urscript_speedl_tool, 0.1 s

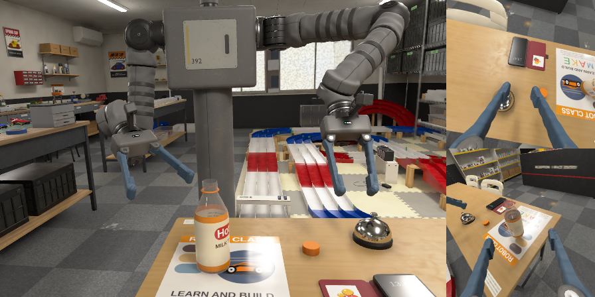R -137 205 634, 56 50 -66, -76 0 -65, 124. L 266 221 611, -3 80 -60, -100 0 4, 48. Camera 1049, -1 21 98, 100 3 0

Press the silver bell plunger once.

speedl(in_tool([0.000, 0.000, 0.000, 0.00, 0.00, 0.00]), a=5) # right
rq_move(1) # right
speedl(in_tool([-0.057, -0.081, 0.008, -0.33, -0.01, 0.45]), a=5) # left
rq_move(156) # left
